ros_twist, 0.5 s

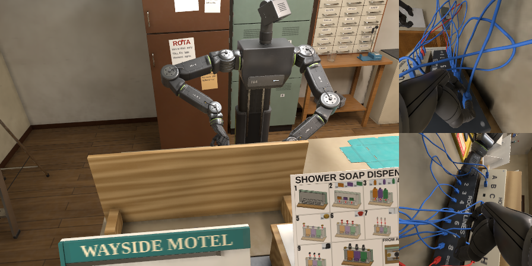R 467 -303 184, 56 -47 -68, 64 77 -1, 16, tips 14 19 90, 14 60 91, 5 37 62, -9 34 55, -18 33 50. L 599 -70 71, 73 -4 -68, 4 100 -2, 4, tips 15 -26 91, 15 -49 93, 6 -38 53, -8 -37 46, -19 -36 43. Base. Camera 1599 -432 1019, -84 4 -54, 7 100 -4

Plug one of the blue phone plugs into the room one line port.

right_twist: {linear: {x: -0.001, y: 0.000, z: 0.000}, angular: {x: 0.00, y: 0.00, z: 0.00}}
right_gripper: {position: 0.016}
right_thumb: {thumb_x: 0.000, thumb_y: 0.000, thumb_z: 0.000}
right_index: {index_x: 0.000, index_y: 0.000, index_z: 0.000}
right_middle: {middle_x: 0.000, middle_y: 0.000, middle_z: 0.000}
right_ring: {ring_x: 0.000, ring_y: 0.000, ring_z: 0.000}
right_little: {little_x: 0.000, little_y: 0.000, little_z: 0.000}
left_twist: {linear: {x: 0.009, y: 0.001, z: 0.000}, angular: {x: 0.00, y: 0.00, z: 0.00}}
left_gripper: {position: 0.000}
left_thumb: {thumb_x: 0.000, thumb_y: 0.000, thumb_z: 0.000}
left_index: {index_x: 0.000, index_y: 0.000, index_z: 0.000}
left_middle: {middle_x: 0.000, middle_y: 0.000, middle_z: 0.000}
left_ring: {ring_x: 0.000, ring_y: 0.000, ring_z: 0.000}
left_little: {little_x: 0.000, little_y: 0.000, little_z: 0.000}
cmd_vel: {linear: {x: 0.000, y: 0.000}, angular: {z: 0.000}}
